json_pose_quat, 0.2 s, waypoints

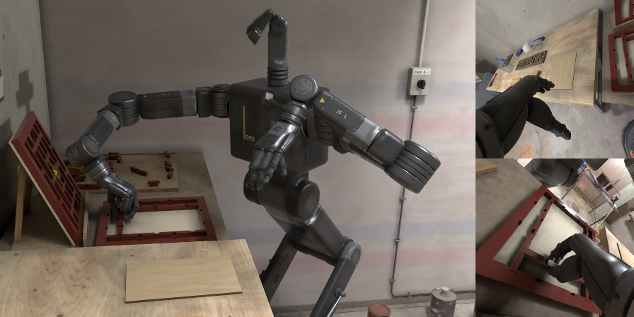R 464 -187 877, 4 0 -100, -76 65 -3, 7, tips 14 34 125, 24 55 125, 6 57 124, -10 43 56, -22 42 51. L 339 254 1081, 0 0 -100, -100 0 0, 96, tips 15 12 123, 21 -106 124, 4 -106 125, -13 -107 122, -28 -104 102. Base. Camera 1240 1021 1497, -69 -66 -30, -70 72 2
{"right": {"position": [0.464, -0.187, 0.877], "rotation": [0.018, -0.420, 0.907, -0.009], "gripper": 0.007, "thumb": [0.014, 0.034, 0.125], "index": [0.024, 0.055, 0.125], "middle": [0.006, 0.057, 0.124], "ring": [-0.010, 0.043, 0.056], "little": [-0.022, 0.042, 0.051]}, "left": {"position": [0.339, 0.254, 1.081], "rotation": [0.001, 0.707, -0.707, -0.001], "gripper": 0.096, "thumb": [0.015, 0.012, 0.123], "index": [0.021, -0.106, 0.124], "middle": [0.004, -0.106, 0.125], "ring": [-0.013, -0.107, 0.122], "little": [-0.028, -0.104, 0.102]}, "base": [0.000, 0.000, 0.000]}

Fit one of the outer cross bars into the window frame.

{"right": {"position": [0.467, -0.188, 0.872], "rotation": [0.002, -0.425, 0.905, 0.014], "gripper": 0.000, "thumb": [0.017, 0.049, 0.120], "index": [0.022, 0.049, 0.123], "middle": [0.006, 0.053, 0.122], "ring": [-0.011, 0.043, 0.056]}, "left": {"position": [0.339, 0.255, 1.080], "rotation": [0.000, 0.707, -0.707, -0.001]}}
